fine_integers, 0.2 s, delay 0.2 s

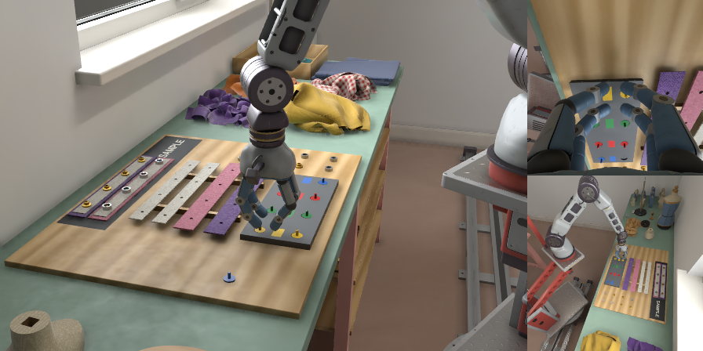R 613 -328 60, -7 -4 -100, 47 -88 0, 14, tips 18 -15 146, 18 15 147, -18 15 147, -18 -15 147. Base. Camera 1322 362 581, -65 -64 -41, -71 71 0
61264,-32829,6000,30273,7588,-1212,1448,1833,-1517,14635,1842,1532,14662,-1842,1519,14675,-1842,-1506,14683,0,0,0

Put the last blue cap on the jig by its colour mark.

70406,-30010,5932,30346,7583,-547,1496,1833,-1514,14639,1842,1481,14660,-1842,1483,14646,-1842,-1484,14665,-13,1,0
